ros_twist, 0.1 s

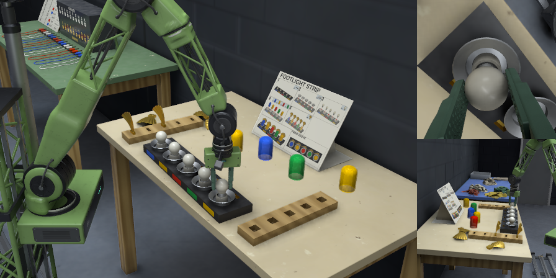R 628 -40 83, 0 0 -100, -100 -9 0, 43. Base. Camera 581 -1455 959, 0 90 -44, 100 0 0

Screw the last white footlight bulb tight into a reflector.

twist: {linear: {x: -0.002, y: -0.001, z: -0.003}, angular: {x: 0.00, y: 0.00, z: -1.52}}
gripper: {position: 0.042}
cmd_vel: {linear: {x: 0.000, y: 0.000}, angular: {z: 0.00}}
